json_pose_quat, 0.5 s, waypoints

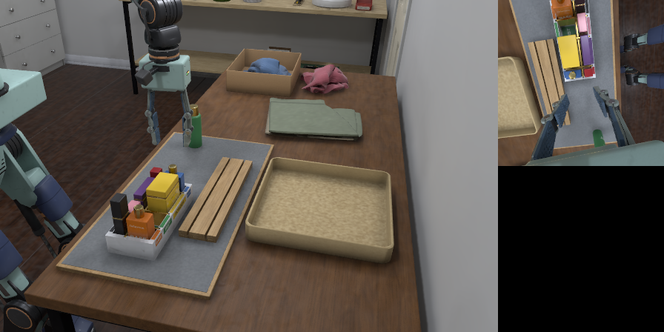R 516 5 949, 0 0 -100, -100 -8 0, 59. Camera 866 -873 1420, -16 85 -51, 98 20 2
{"arm": {"position": [0.516, 0.005, 0.949], "rotation": [0.000, -0.734, 0.679, -0.003], "gripper": 0.059}}

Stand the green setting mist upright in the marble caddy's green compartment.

{"arm": {"position": [0.495, 0.203, 0.969], "rotation": [-0.002, -0.810, 0.586, 0.001], "gripper": 0.063}}
